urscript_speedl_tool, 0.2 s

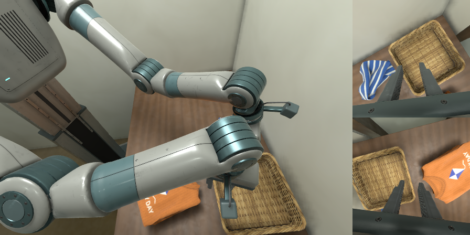R 61 491 121, 0 100 0, -95 0 31, 34. L 197 492 232, 31 95 -11, -31 -1 -95, 40. Base. Camera 764, -10 79 61, 99 12 0

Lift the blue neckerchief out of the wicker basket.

speedl(in_tool([-0.001, 0.002, -0.001, 0.00, 0.00, 0.00]), a=5) # right
rq_move(188) # right
speedl(in_tool([-0.001, -0.001, -0.002, 0.00, 0.00, 0.00]), a=5) # left
rq_move(175) # left
set_base([0.007, -0.001, 0.05])
